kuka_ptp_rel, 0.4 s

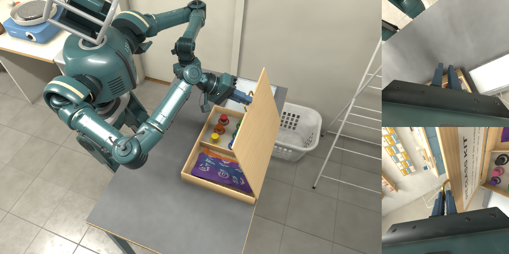R joints 89 20 -71 98 -143 76 -23, 608 5 377, 86 23 -46, -47 0 -88, 6. L joints 81 58 -78 138 -89 96 38, 302 191 180, -1 -1 -100, 67 74 -1, 13. Torso joints 423. Base. Camera 722 -656 1091, -27 55 -79, 92 39 -5

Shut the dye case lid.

R: PTP_REL {A1 -2.85, A2 2.40, A3 -0.99, A4 13.28, A5 -1.00, A6 8.21, A7 7.77}
R: GRIP(7.0)
L: PTP_REL {A1 -0.01, A2 0.05, A3 0.01, A4 0.04, A5 -0.01, A6 -0.02, A7 -0.02}
